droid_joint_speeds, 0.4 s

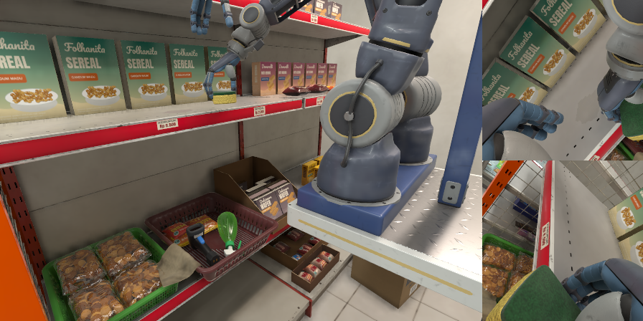R joints 17 14 49 112 13 26 -39, 601 131 1241, 1 0 -100, 54 84 1, 46, tips 13 8 105, 18 66 106, 3 66 105, -11 66 102. L joints 4 -21 -10 113 7 51 -18, 526 200 1399, 0 0 -100, -100 0 0, 81, tips 13 10 103, 18 -89 104, 3 -89 105, -11 -90 102. Torso joints 677. Camera 26 607 1281, 69 -65 -31, -70 -72 -4

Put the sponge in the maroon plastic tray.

[0.58, -0.26, 0.47, 0.31, 0.61, 0.08, -0.69, 0.62, 0.000, 0.000, 0.000, 0.000, 0.000, 0.000, 0.000, 0.000, 0.000, -0.001, 0.003, -0.001, 0.00, 0.00, 0.00, 0.00, 0.00, 0.00, 0.00, 0.00, 0.000, 0.000, 0.000, 0.000, 0.000, 0.000, 0.000, 0.000, 0.000, 0.000, 0.000, 0.000, 0.000]
